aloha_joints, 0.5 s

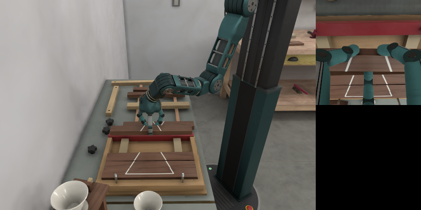R joints -8 16 96 -36 -93 -122, 495 -11 111, -1 -1 -100, -52 85 0, 44, tips 0 -27 152, 23 13 151, -32 19 153. Torso joints 811. Base. Camera 867 758 739, -40 -76 -52, -88 47 -1
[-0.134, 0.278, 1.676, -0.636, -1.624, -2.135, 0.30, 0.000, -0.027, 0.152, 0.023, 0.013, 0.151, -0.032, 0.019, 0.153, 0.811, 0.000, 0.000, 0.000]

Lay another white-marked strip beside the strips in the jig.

[-0.182, 0.312, 1.552, -0.644, -1.576, -2.042, 0.20, 0.000, -0.014, 0.147, 0.007, 0.004, 0.143, -0.008, 0.005, 0.144, 0.811, 0.000, 0.000, 0.000]
